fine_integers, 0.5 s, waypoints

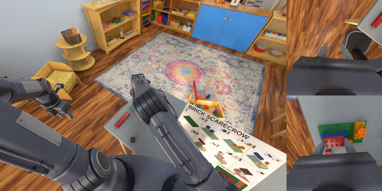R 514 142 73, 1 0 -100, -43 -90 0, 63. L 278 487 187, 0 0 -100, 1 -100 0, 45. Base. Camera 47 18 768, 61 12 -78, 20 -98 0
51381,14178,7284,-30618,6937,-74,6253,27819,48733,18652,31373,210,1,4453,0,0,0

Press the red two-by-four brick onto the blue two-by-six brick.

51320,14089,6151,-30603,7066,-68,4830,27822,48717,18654,31386,209,1,4453,-3,6,3
